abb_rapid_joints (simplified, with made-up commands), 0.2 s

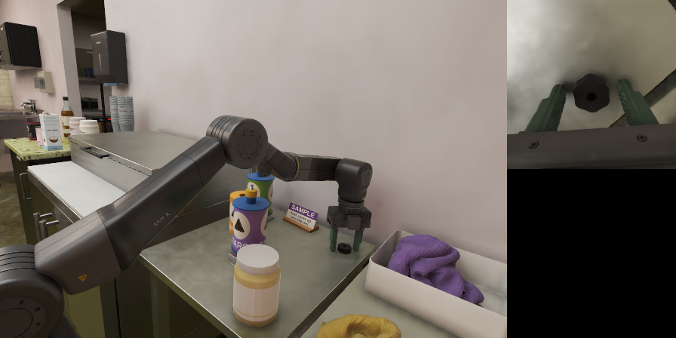R joints 25 69 30 0 81 -56, 696 -372 17, 0 0 -100, 51 -86 0, 58. Torso joints 279. Base. Camera -89 -456 438, 86 43 -26, 46 -89 4
MoveAbsJ [25.2,68.5,29.9,0.0,81.2,-55.6], v10, fine, tool0;
g_MoveTo 58.4;
Set_torso [279.3];
Set_base [0.0,0.0,0.0];

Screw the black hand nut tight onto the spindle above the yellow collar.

g_MoveTo 24.9;
Set_base [-0.1,0.0,0.0];
